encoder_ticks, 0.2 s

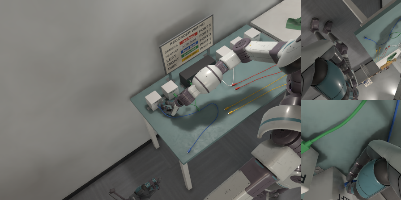R joints 61 34 -84 87 16 -42 -90, 790 -102 43, 98 2 -19, -19 32 -93, 0, tips 18 48 152, 26 70 156, 9 56 79. L joints 60 54 -71 52 142 -115 51, 537 426 216, -49 -77 41, 18 37 91, 11, tips 21 -36 153, 23 -80 155, 9 -54 93. Torso joints 553. Base. Camera 108 777 1560, 40 -47 -79, -88 -44 -19
2741,2438,1088,3037,2235,1570,1022,0,18,48,152,26,70,156,9,56,79,2728,2667,1244,2634,3660,742,2632,11,21,-36,153,23,-80,155,9,-54,93,553,0,0,2048

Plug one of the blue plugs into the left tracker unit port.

2744,2436,1088,3030,2239,1568,1019,0,24,66,146,28,49,148,9,56,79,2728,2665,1244,2632,3660,742,2632,11,21,-36,153,23,-80,155,9,-54,92,553,0,0,2048
